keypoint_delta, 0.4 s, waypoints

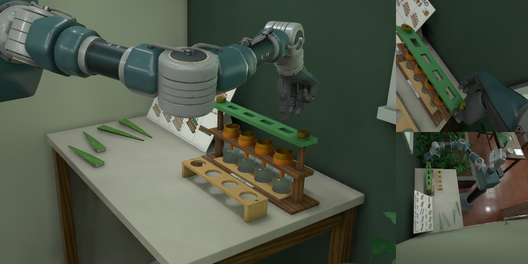R 229 352 1082, 0 100 -1, 57 1 82, 46, tips 14 16 124, 24 76 125, 6 76 126, -10 41 62, -22 40 56. Base. Camera 595, 0 35 94, 100 -1 0

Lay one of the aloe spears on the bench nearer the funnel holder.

R378530577497500508501500493t501501500i500500500m500500499r500500503l501499503 B500500500
